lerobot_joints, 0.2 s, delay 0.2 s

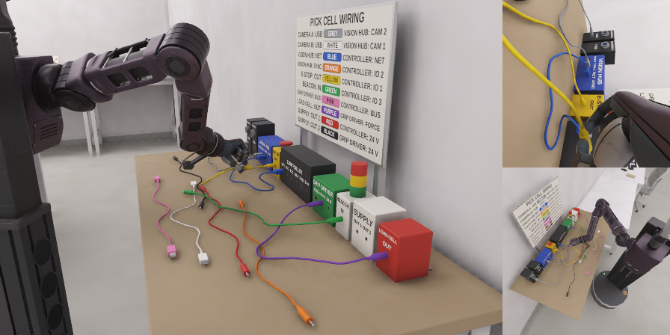R joints 46 117 -101 133 -22 -54 82, 250 -526 70, 8 -70 -71, 98 -5 17, 3, tips 14 27 90, 16 48 91, 6 38 53, -9 37 47, -18 35 42. Torso joints 659. Base. Camera -829 -711 417, 94 15 -30, 15 -99 -2
{"j1.pos": 45.9, "j2.pos": 117.2, "j3.pos": -100.9, "j4.pos": 132.7, "j5.pos": -22.2, "j6.pos": -54.3, "j7.pos": 82.3, "grip.pos": 3, "thumb_x.pos": 14.4, "thumb_y.pos": 27.4, "thumb_z.pos": 90.2, "index_x.pos": 15.6, "index_y.pos": 47.8, "index_z.pos": 91.2, "middle_x.pos": 5.6, "middle_y.pos": 37.8, "middle_z.pos": 52.7, "ring_x.pos": -8.5, "ring_y.pos": 36.5, "ring_z.pos": 46.9, "little_x.pos": -18.2, "little_y.pos": 35.2, "little_z.pos": 42.4, "t1.pos": 659.1, "forward.pos": 0.0, "left.pos": 0.0, "turn_left.pos": 0.0}

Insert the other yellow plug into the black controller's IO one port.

{"j1.pos": 62.2, "j2.pos": 119.9, "j3.pos": -113.6, "j4.pos": 116.3, "j5.pos": -72.4, "j6.pos": -29.1, "j7.pos": 114.9, "grip.pos": 0, "thumb_x.pos": 15.1, "thumb_y.pos": 37.9, "thumb_z.pos": 85.8, "index_x.pos": 17.5, "index_y.pos": 38.3, "index_z.pos": 85.7, "middle_x.pos": 5.6, "middle_y.pos": 37.9, "middle_z.pos": 53.0, "ring_x.pos": -8.7, "ring_y.pos": 36.7, "ring_z.pos": 46.9, "little_x.pos": -17.6, "little_y.pos": 34.4, "little_z.pos": 43.0, "t1.pos": 659.1, "forward.pos": -0.1, "left.pos": -0.1, "turn_left.pos": 0.0}
